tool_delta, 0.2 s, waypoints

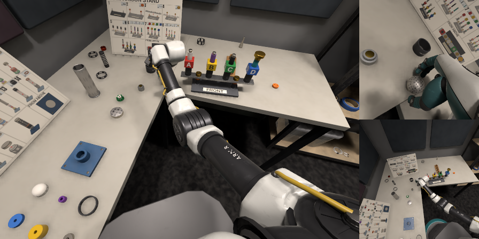R -67 505 622, 0 100 0, -45 0 90, 52, tips 15 14 124, 24 81 126, 6 80 126, -10 40 66, -21 39 60. Base. Head -18 48. Camera 542, 3 81 58, 100 -3 0

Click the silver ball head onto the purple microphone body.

R500500500500500500492t500504500i500496500m500494500r500500500l500500500 B500500500
